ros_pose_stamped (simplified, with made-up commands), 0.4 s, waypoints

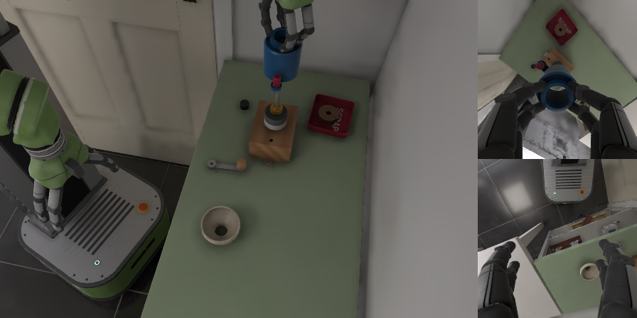R 374 -108 236, 0 0 -100, 0 100 0, 126, tips 18 -74 147, 18 74 147, -18 74 147, -18 -74 147. L 551 343 359, 0 0 -100, 87 -49 0, 31, tips 19 23 145, 18 -24 146, -18 -26 146, -18 25 146. Base. Camera 824 -256 918, -29 45 -84, 85 53 0
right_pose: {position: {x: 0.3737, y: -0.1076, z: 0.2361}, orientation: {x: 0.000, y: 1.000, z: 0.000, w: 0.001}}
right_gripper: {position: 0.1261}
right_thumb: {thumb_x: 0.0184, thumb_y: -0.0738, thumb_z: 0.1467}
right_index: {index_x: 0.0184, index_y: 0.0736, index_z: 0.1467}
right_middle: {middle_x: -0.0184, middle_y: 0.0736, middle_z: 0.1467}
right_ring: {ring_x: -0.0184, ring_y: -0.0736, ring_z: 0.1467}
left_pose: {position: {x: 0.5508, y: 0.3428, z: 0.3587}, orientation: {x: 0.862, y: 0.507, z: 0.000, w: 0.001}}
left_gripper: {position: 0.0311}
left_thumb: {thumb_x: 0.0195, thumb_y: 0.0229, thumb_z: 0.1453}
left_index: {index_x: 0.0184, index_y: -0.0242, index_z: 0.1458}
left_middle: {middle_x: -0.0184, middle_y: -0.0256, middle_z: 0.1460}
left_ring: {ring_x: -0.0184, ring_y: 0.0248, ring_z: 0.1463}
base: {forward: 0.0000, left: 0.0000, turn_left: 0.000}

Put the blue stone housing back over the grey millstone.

right_pose: {position: {x: 0.3736, y: -0.1079, z: 0.2360}, orientation: {x: 0.000, y: 1.000, z: 0.001, w: 0.002}}
left_pose: {position: {x: 0.5510, y: 0.3439, z: 0.3107}, orientation: {x: 0.853, y: 0.521, z: -0.007, w: -0.002}}
left_gripper: {position: 0.0165}
left_thumb: {thumb_x: 0.0185, thumb_y: -0.0001, thumb_z: 0.1353}
left_index: {index_x: 0.0194, index_y: 0.0128, index_z: 0.1278}
left_middle: {middle_x: -0.0174, middle_y: 0.0136, middle_z: 0.1269}
left_ring: {ring_x: -0.0174, ring_y: -0.0142, ring_z: 0.1263}
